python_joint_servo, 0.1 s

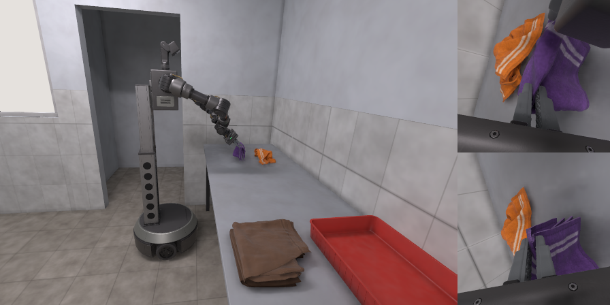R joints 70 15 -115 85 -38 -63 61, 624 -136 147, 74 -11 -66, -66 4 -75, 8. L joints 63 9 -108 76 -7 -47 28, 633 -28 148, 72 -29 -63, -67 -4 -74, 8. Torso joints 935. Base. Camera 91 -1797 638, 24 92 -30, 97 -24 4
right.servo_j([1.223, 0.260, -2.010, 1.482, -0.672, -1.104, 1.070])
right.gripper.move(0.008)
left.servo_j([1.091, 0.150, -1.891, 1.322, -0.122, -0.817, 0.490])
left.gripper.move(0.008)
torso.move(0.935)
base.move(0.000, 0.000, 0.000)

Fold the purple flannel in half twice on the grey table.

right.servo_j([1.245, 0.229, -2.152, 1.474, -0.504, -1.173, 1.056])
right.gripper.move(0.001)
left.servo_j([1.086, 0.128, -2.003, 1.290, 0.086, -0.842, 0.426])
left.gripper.move(0.004)
